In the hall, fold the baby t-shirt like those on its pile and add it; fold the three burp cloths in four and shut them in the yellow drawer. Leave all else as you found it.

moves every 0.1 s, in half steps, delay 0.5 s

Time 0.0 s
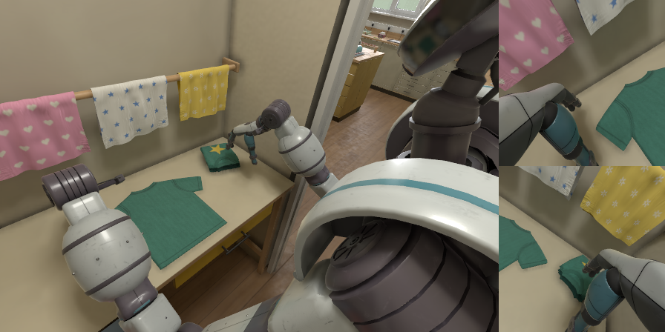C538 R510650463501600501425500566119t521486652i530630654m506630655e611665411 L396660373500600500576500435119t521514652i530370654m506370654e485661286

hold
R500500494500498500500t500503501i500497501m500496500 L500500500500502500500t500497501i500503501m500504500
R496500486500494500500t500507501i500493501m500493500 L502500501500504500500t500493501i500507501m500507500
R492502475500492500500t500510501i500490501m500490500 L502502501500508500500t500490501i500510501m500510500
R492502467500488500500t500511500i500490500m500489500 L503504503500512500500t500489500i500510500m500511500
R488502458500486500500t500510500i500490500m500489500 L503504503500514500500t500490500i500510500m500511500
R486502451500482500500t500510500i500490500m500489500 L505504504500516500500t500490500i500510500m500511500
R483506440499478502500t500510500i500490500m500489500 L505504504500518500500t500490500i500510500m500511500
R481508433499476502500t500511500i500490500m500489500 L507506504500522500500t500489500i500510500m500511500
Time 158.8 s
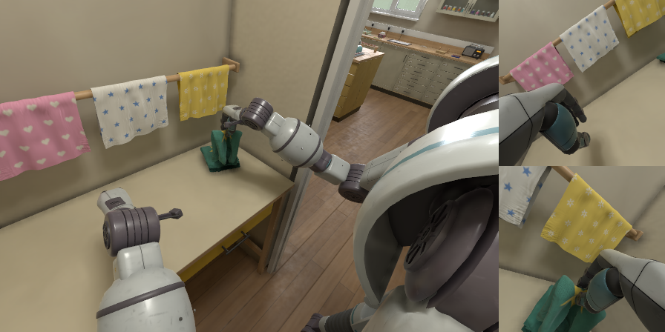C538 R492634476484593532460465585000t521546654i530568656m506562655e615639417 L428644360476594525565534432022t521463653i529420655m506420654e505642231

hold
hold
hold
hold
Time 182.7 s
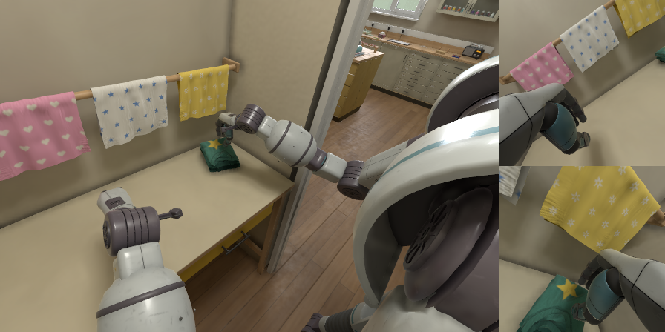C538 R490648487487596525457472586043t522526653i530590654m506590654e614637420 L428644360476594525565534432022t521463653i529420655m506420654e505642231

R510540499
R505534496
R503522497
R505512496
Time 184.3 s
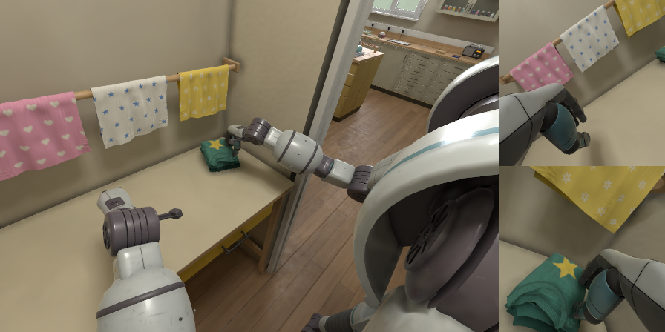C538 R499663490489597523459474587040t522529653i530590654m506590654e624640416 L428644360476594525565534432022t521463653i529420655m506420654e505642231

R496460474504496502500
R491464468505494503500
R487464464505494503500
R483470456505496503500
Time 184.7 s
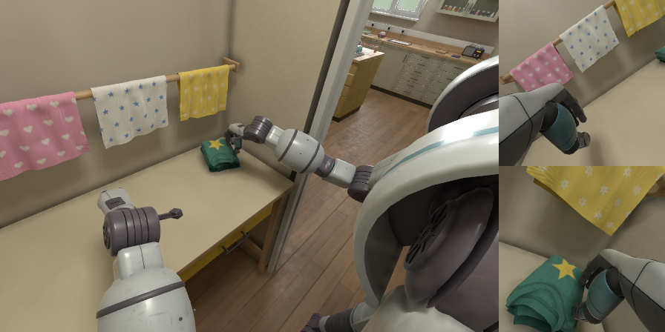C538 R500658488489597523459474587044t521525654i530590654m506590654e624639417 L428644360476594525565534432022t521463653i529420655m506420654e505642231

R480474453505496503500
R481482461504496502500
R486488472504498502500
R492496485
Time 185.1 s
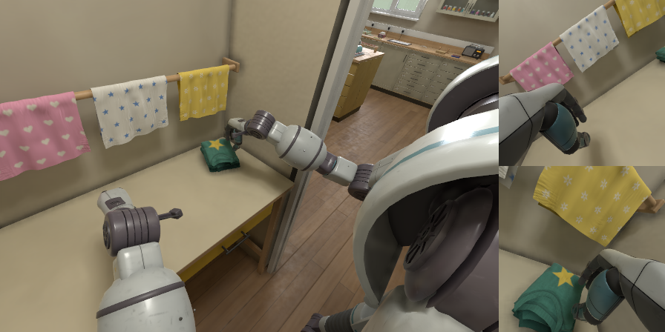C538 R498650483486595526456470585042t521527653i530590654m506590654e624639417 L428644360476594525565534432022t521463653i529420655m506420654e505642231

hold
hold
hold
hold
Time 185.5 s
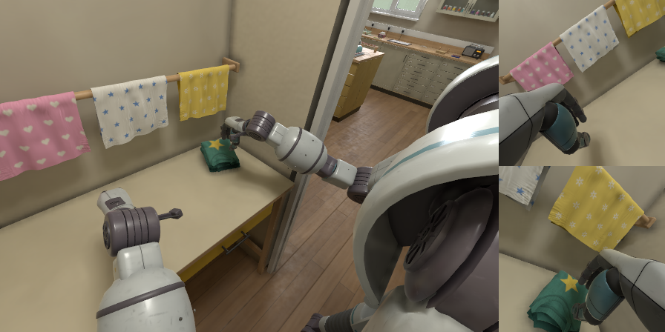C538 R494645474484594530455466583042t521527653i530590654m506590654e622641414 L428644360476594525565534432022t521463653i529420655m506420654e505642231

hold
E494499
E475497
E445493
E412489
E382485
E359482
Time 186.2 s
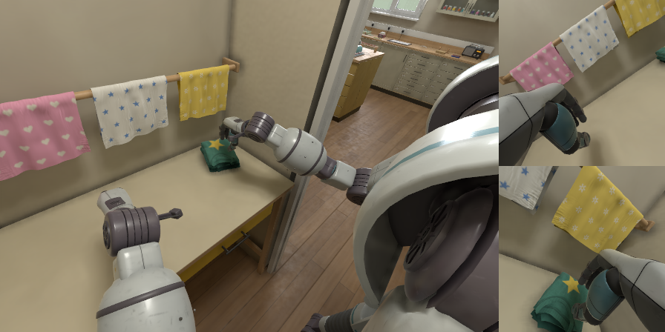C538 R494644473483594530455466582042t521527653i530590654m506590654e622641414 L428644360476594525565534432022t521463653i529420655m506420654e505642231

E345481
E341480
E347481
E363483
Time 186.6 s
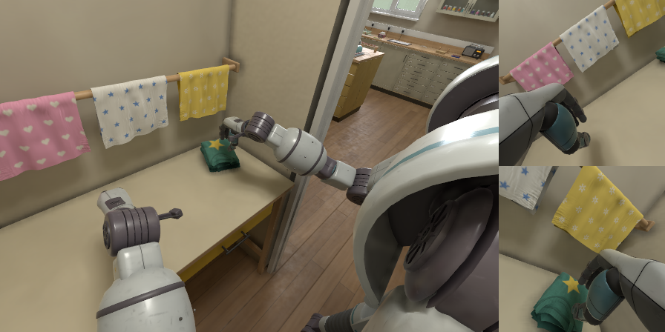C538 R494644473483594530455466582042t521527653i530590654m506590654e622641414 L428644360476594525565534432022t521463653i529420655m506420654e505642231

E388486
E420490
hold
hold
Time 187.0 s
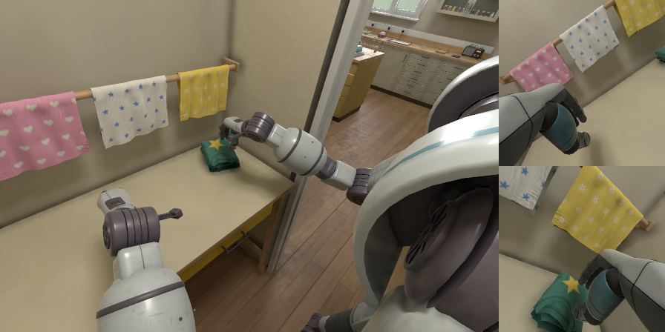C538 R494644473483594530455466582042t521527653i530590654m506590654e622641414 L428644360476594525565534432022t521463653i529420655m506420654e505642231

hold
hold
hold
hold
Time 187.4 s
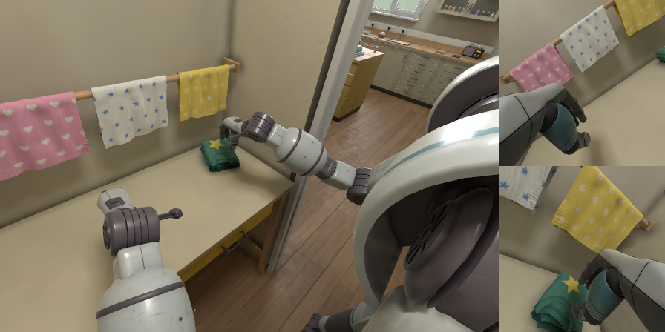C538 R494644473483594530455466582042t521527653i530590654m506590654e622641414 L428644360476594525565534432022t521463653i529420655m506420654e505642231

hold
E503500
E518501
E545503
E578505
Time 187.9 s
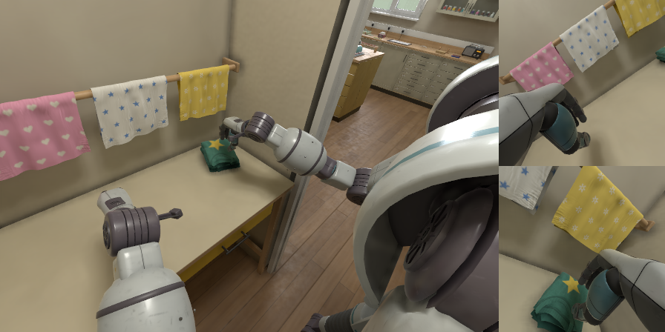C538 R494644473483594530455466582042t521527653i530590654m506590654e622641414 L428644360476594525565534432022t521463653i529420655m506420654e505642231

E609507
E634508
E651509
E659510
E656510
